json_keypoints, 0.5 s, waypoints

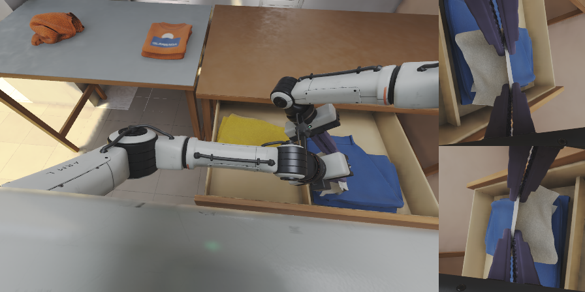R 425 -312 169, -28 -73 -62, 1 65 -76, 5. L 352 -310 169, 18 -75 -63, -1 -65 76, 4. Base. Head 6 60. Camera 136 7 670, 50 5 -87, 10 -100 0
{"right": {"points": [459.4, -225.1, 244.1, 425.2, -320.4, 178.7, 425.4, -304.5, 159.9]}, "left": {"points": [330.7, -219.7, 245.6, 352.2, -317.6, 178.5, 352.4, -302.2, 160.4]}, "base": [0.0, 0.0, 0.000], "head": [0.098, 1.050]}

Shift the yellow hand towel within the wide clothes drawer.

{"right": {"points": [460.3, -224.9, 240.8, 426.1, -319.2, 174.2, 426.4, -306.4, 158.9]}, "left": {"points": [329.4, -220.3, 242.7, 350.7, -318.0, 175.3, 350.9, -303.2, 157.8]}, "base": [0.1, 0.0, 0.000]}
